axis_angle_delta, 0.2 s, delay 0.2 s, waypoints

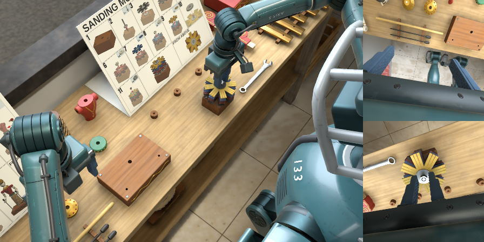R 443 -190 105, 0 0 -100, 7 100 0, 21. L 442 332 254, 0 0 -100, 0 -100 0, 110. Base. Camera 93 438 952, 34 -44 -83, -77 -63 2

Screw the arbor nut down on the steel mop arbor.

right position: 0.0 0.0 0.0; rotation: 0.00 0.01 1.00 54.2
left position: 0.0 0.0 0.0
base: 0.0 0.0 0.0
